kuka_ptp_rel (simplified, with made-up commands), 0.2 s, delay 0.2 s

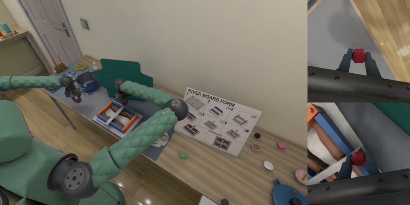R joints 100 35 -106 111 -86 77 -164, 709 -63 90, 0 0 -100, 84 -54 0, 31. L joints 97 68 -101 130 -92 84 93, 587 313 97, 1 0 -100, -51 86 -1, 31. Torso joints 657. Base. Camera 22 -593 1039, 61 25 -75, 36 -93 -1

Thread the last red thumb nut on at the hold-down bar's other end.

R: PTP_REL {A1 0.01, A2 -0.03, A3 0.00, A4 0.02, A5 -0.01, A6 0.01, A7 0.05}
R: GRIP(21.7)
L: PTP_REL {A1 -0.02, A2 -4.63, A3 1.68, A4 1.62, A5 1.13, A6 0.45, A7 10.62}
L: GRIP(0.2)
